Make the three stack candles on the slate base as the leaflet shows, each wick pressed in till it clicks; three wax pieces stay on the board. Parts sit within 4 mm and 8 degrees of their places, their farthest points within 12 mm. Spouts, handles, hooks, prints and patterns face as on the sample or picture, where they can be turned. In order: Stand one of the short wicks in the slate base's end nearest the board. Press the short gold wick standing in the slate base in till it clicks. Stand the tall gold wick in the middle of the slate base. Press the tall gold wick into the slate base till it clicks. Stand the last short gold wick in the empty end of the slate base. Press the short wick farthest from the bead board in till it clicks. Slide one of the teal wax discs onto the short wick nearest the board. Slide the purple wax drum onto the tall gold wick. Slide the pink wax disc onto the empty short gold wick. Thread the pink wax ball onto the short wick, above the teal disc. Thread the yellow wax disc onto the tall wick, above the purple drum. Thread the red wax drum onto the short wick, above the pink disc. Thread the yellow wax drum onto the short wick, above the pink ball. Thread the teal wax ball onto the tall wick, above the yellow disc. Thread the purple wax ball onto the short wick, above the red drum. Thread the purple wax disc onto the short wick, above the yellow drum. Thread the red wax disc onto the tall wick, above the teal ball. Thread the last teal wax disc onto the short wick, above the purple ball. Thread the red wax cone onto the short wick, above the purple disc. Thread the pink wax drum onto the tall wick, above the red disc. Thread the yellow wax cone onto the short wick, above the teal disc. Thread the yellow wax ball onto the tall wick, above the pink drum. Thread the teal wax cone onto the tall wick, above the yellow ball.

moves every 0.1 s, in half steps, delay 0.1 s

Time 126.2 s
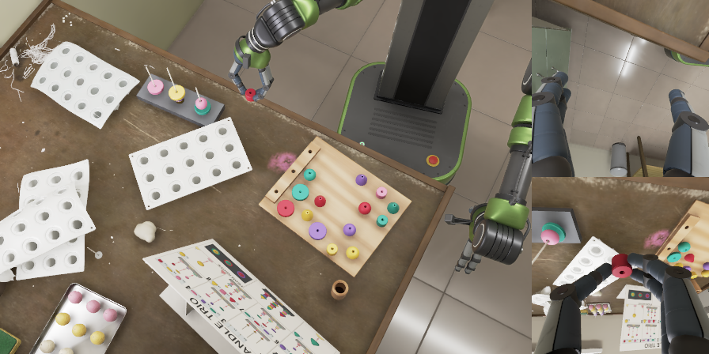C568 R465796431486593466592499461019t500482645i512518646m488519646e552766497 L599817333500600500529500596126t500575645i512426647m488426647e625731392

R374480572503542501500
R376480571503544501500
R376480571501544502500
R376480571500544500500
R376478571500542500500
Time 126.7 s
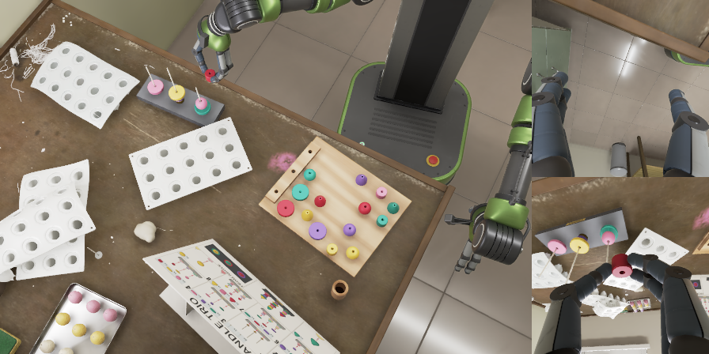C568 R439792444477593472577499436019t500482645i512518646m488519646e538766488 L599817333500600500529500596126t500575645i512426647m488426647e625731392

R375480570501542502500
R373484566501542502500
R372492558501540502500
R373508542501538502500
R379524525501534502500
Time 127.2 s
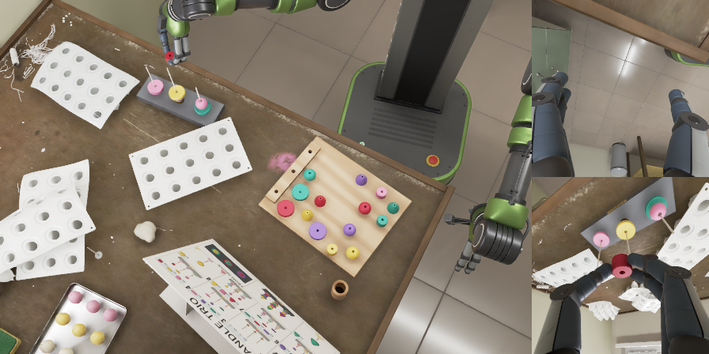C568 R413791456471593479556499417019t500482645i512518646m488519646e518761482 L599817333500600500529500596126t500575645i512426647m488426647e625731392

R400532508503526501500
R426532497500518500500
R457522494
hold
R496502500501502502500
